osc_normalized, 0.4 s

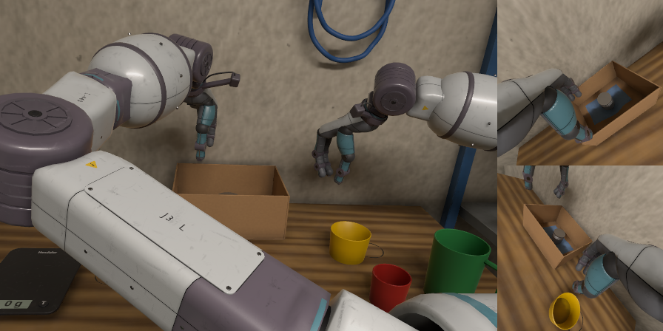R 769 115 1098, 0 -1 -100, 88 47 -1, 26, tips 21 35 153, 30 81 155, 6 82 154. L 846 423 1128, -1 -1 -100, -99 13 1, 84, tips 21 -6 153, 30 -110 155, 5 -110 155. Camera -117 417 1447, 93 -11 -35, -9 -99 7

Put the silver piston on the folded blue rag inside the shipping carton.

done
